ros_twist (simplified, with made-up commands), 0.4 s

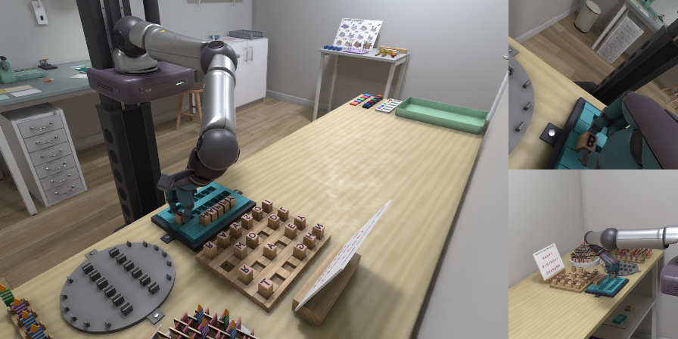R 535 -219 43, -1 -1 -100, -100 -2 1, 7, tips 16 31 124, 17 61 126, 7 45 62, -10 43 56, -22 42 50. Camera 1024 -537 503, -55 66 -51, 76 65 2

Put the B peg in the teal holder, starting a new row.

twist: {linear: {x: -0.001, y: -0.002, z: 0.033}, angular: {x: 0.00, y: 0.00, z: 0.00}}
gripper: {position: 0.015}
thumb: {thumb_x: -0.006, thumb_y: -0.068, thumb_z: 0.018}
index: {index_x: -0.011, index_y: 0.070, index_z: 0.019}
middle: {middle_x: 0.000, middle_y: 0.000, middle_z: 0.005}
ring: {ring_x: 0.001, ring_y: -0.003, ring_z: 0.006}
little: {little_x: -0.001, little_y: -0.002, little_z: 0.003}
